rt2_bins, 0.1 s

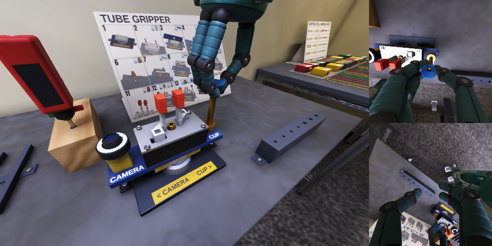R 330 -329 275, -1 0 -100, -95 31 1, 34, tips 0 -26 145, 12 25 147, -12 25 147. L 401 -53 156, 1 7 -100, 51 -86 -6, 6, tips 0 13 145, 12 -11 146, -12 -10 146. Base. Head 0 38. Camera 194 0 236, 79 0 -61, 0 -100 0

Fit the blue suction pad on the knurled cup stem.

0 128 128 128 128 128 128 187 128 128 128 128 128 128 128 128 128 128 128 127 128 128 128 255 128 128 128 128 128 128 128 128 128 128 128 128 128 128
